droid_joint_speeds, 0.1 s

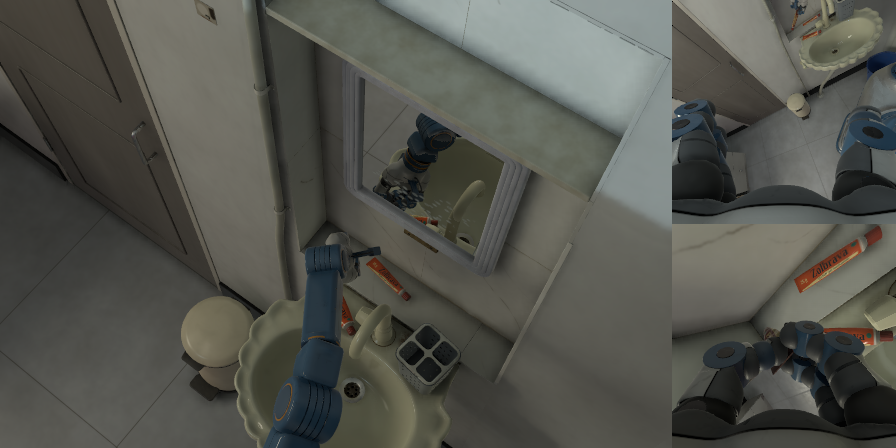R joints 26 47 12 58 138 -45 -1, 658 -471 156, 43 -23 -87, -90 -2 -43, 0, tips 0 -9 107, 15 6 110, -15 7 111. L joints -4 -45 -14 108 19 81 4, 205 262 518, 59 -61 -53, -81 -45 -38, 115, tips 0 72 116, 15 -71 117, -15 -71 117. Torso joints 177. Camera -94 -376 1851, 44 -4 -90, -14 -99 -2

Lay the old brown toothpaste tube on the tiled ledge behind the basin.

[-0.19, 0.20, -0.15, -0.15, -0.09, -0.02, 0.34, 1.00, 0.000, 0.000, 0.000, 0.000, 0.000, 0.000, 0.000, 0.000, 0.000, 0.00, 0.02, -0.01, 0.00, 0.00, -0.01, -0.01, 0.00, 0.000, 0.000, 0.000, 0.000, 0.000, 0.000, 0.000, 0.000, 0.000, 0.000]
